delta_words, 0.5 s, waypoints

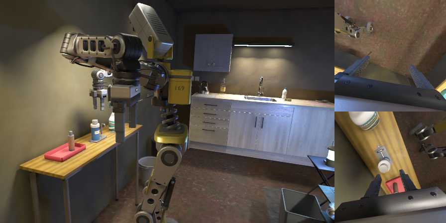R -427 292 1317, -1 100 0, 86 0 -51, 51. L -99 174 531, 0 100 0, -8 0 -100, 110. Base. Camera 517, 1 22 98, 100 -4 0

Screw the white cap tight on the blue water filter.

done
